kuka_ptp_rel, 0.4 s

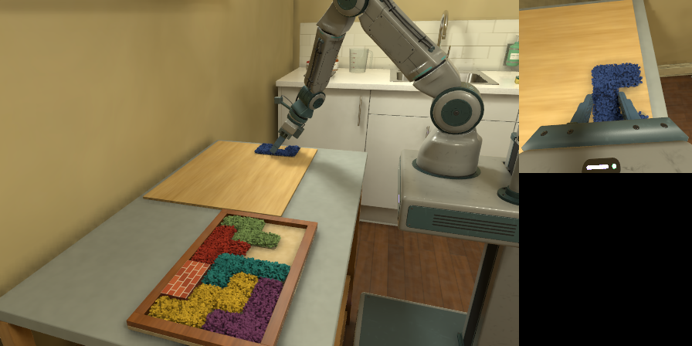R joints 7 40 -22 118 -71 -27 55, 585 -182 33, 55 1 -83, 2 -100 0, 47. Torso joints 495. Base. Camera 222 1031 469, 31 -87 -39, -95 -32 -2

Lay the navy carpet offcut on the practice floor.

PTP_REL {A1 0.34, A2 -1.82, A3 0.41, A4 0.24, A5 -2.91, A6 0.92, A7 2.50}
GRIP(37.3)
